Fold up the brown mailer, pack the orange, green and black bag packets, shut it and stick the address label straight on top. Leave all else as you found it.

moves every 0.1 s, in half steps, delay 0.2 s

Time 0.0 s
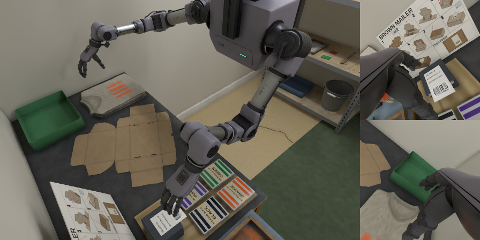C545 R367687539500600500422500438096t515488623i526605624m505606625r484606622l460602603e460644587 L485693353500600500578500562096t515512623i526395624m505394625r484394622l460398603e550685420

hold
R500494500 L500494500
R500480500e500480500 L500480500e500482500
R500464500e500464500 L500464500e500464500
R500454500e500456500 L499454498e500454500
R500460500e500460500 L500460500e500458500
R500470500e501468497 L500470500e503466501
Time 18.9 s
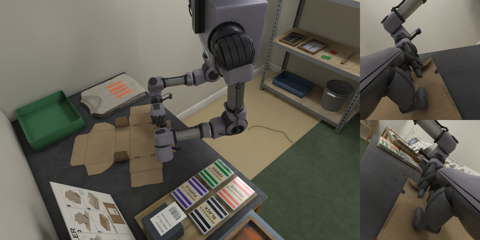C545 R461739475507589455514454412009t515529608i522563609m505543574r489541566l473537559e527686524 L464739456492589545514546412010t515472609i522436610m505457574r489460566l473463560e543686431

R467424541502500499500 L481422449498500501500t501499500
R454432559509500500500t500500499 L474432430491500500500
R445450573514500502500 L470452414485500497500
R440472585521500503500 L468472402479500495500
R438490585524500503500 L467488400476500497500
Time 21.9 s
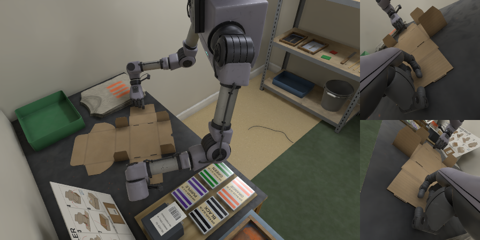C545 R426746526502599485515485402009t515529608i522563609m505543574r489541566l473537559e495681554 L446746397497599515515515402009t516471608i522436610m505457574r489460566l473463560e519681392

R502484495t501504500 L501484506
R501478493 L499478507t500495499
R502474490t501506498 L498476510
R503472487496500500500t501507498 L498474514504500500500t501493498
R503472483493500499500t501509497 L497470517507500501500t501492497
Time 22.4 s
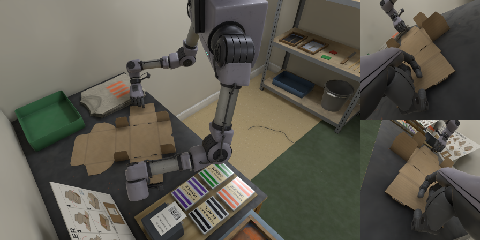C545 R426742525503598481515481403013t515525610i522563609m505543574r489541566l473537559e495681555 L446742398497598519515519403014t515475610i522436610m505457574r489460566l473463560e520681391

R503470479493500499500 L497468521507500501500t501490496
R504468473492498497500t501511496 L498470526507500501500t501489496
R504470469490498498500t501512496 L498472530510500502500t501488496
R506472463488500499500t501513496 L496474536512500501500t501487497
R507474465490500498500t501512497 L498474535512500501500t501488497
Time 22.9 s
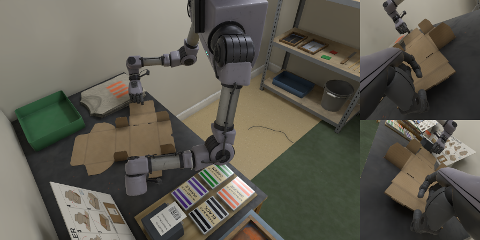C545 R427734522503598478515478404014t515524609i522563609m505543574r489541566l473537559e497681557 L445735401496598522515522404014t515476609i522436610m505457574r489460566l473463560e523680390

R506468477496500497500t500509499 L499466525504500500500t501491498
R505454488504500500500t500503501 L502452513497500499500t500497501
R503434480510500502500t499495502 L497432520490500498500t499505503
R503424467510500502500t499492502 L495426534490500498500t499508503
R502450474t499493502 L496452527495500498500
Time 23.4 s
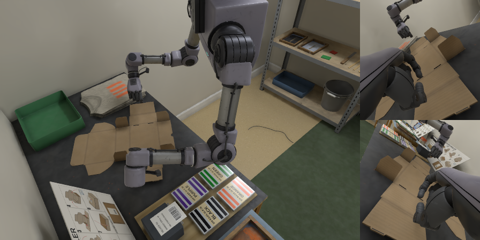C545 R428727516504596474515474405001t516537605i522563609m505543574r489541566l473537559e499681557 L444727407495596526515527405001t516463605i522436610m505457574r489460566l473463560e524681391

R502482490502500499500 Lt500504501
hold
hold
L500500500
hold
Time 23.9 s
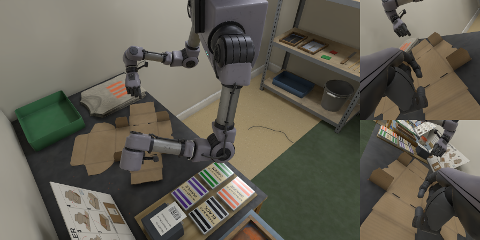C545 R428715511503598480515479403009t515529608i522563609m505543574r489541566l473537559e499682553 L444715412497598521515521403010t515471608i522436610m505457574r489460566l473463560e524682394

hold
R498502501
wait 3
Lt500500501i500499502m500500501
Lt500507508i501490510m500499511r500501505l500500501
Lt499521515i502475516m500488532r500499525l501502514
Lt500534514i503465512m500459547r499473550l499490538
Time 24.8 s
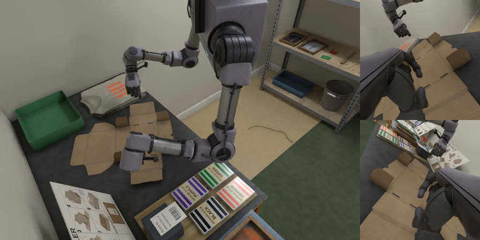C545 R428715511503598479515479403009t515529608i522563609m505543574r489541566l473537559e499682553 L444715412497598521515521404011t515471609i522435611m505457575r489460566l473463560e524682394

Lt500531507i503471504m500446538r496446548l492457546
Lt501521499i501487499m500456517r495438527l487437527
Li501495498m500476501l490452506
Lt500504499m500488499r498483498l495475494
Lr499494499l498491496
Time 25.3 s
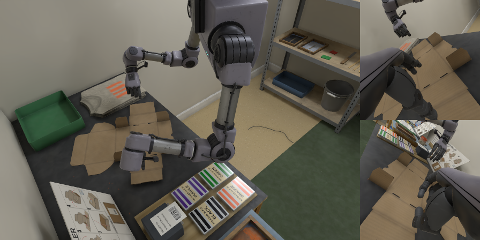C545 R428715511503598480515479403009t515529608i522563609m505543574r489541566l473537559e499682553 L444715412497598521515521404095t515510624i526397625m505403626r485404623l464413609e524682394

Rt500499501i500502502 Lm500496500
Rt500494507i501509509m500501509r500499504l500500501
Rt500480515i502524516m500509530r501499521l501498512
Rt500467514i503533513m500536546r499523548l499508537
Rt501470508i502527505m500558539r496557550l493539547
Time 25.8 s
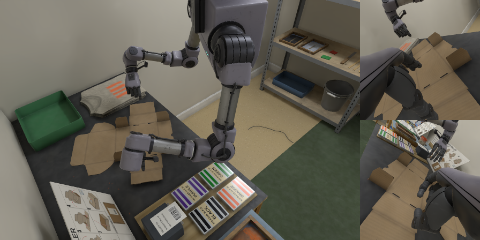C545 R428715511503598479515479403016t515525613i523569616m505543580r489540569l473537560e499682553 L444715412497598521515521404096t515512623i526399626m505394625r484393622l460398603e524682394

Rt501480500i502518498m500551519r495559531l488560531
Rt500490498i501508498r496541507l489554506
Rm500511499r498518499l494529494
Rr499509499l498511495
Rm500502500
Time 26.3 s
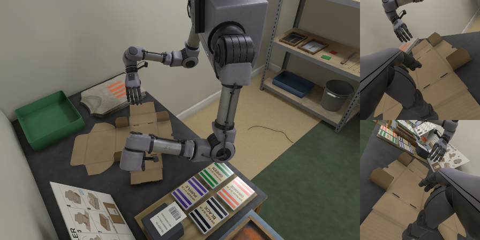C545 R428715511503598479515479403096t515490623i526605624m505603625r484600623l462596606e499682553 L444715412497598521515521404096t515512623i526399626m505394625r484393622l460398603e524682394

hold
R500494500 L500496500
R500482500e500482500 L500482500e499482503
R500466500e499464498 L500466500e499464503
R499454498e500454500 L500454500e498454501
